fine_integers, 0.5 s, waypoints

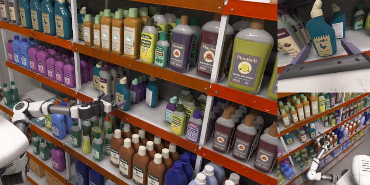R 832 -65 1153, 100 0 -5, 0 -100 -1, 110. Base. Camera -140 -950 1829, 72 54 -43, 62 -79 4
83196,-6471,115254,-22684,106,-21632,11000,0,0,0

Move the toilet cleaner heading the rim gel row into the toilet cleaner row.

89229,-6610,115194,-22686,108,-21634,11000,0,-1,-1
